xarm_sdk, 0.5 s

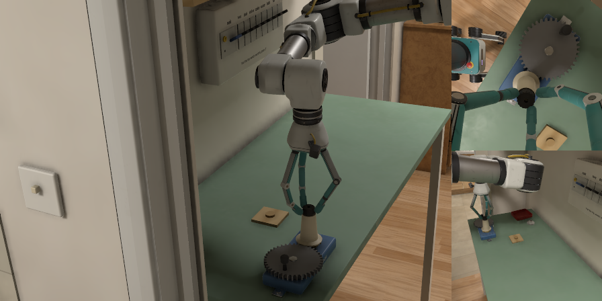R 450 0 123, 0 0 -100, 91 -42 0, 26, tips 0 -20 198, 18 12 199, -9 14 197. Base. Camera 562 1262 844, 4 -91 -42, -100 -2 -6
arm.set_servo_cartesian([450.2, 0.5, 123.4, -180.0, 0.0, 64.9])
arm.set_gripper_position(126)
arm.move_thumb(0.0, -20.0, 198.2)
arm.move_index(18.5, 11.7, 198.8)
arm.move_middle(-9.1, 13.6, 197.2)
base.move(0.0, 0.0, 0.0)

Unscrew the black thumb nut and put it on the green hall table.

arm.set_servo_cartesian([449.3, 1.2, 123.9, -180.2, -0.2, -5.9])
arm.set_gripper_position(50)
arm.move_thumb(0.0, -19.8, 198.2)
arm.move_index(17.8, 11.4, 198.8)
arm.move_middle(-9.1, 1.7, 194.9)
base.move(0.1, 0.0, 0.0)
